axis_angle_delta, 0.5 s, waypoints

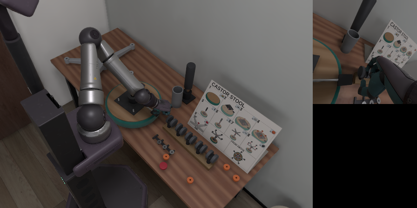R 443 -27 125, 0 1 -100, 93 -37 0, 16, tips 18 25 107, 17 69 107, 6 43 74, -10 40 66, -22 39 59. Base. Camera -192 -673 1307, 43 47 -77, 74 -67 1

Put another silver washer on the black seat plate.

position: -8.7 -7.2 -6.2; rotation: -0.01 0.00 -1.00 52.0; thumb: 0.0 0.0 0.0; index: 0.0 0.0 0.0; middle: 0.0 0.0 0.0; ring: 0.0 0.0 0.0; little: 0.0 0.0 0.0
base: 0.0 0.0 0.0
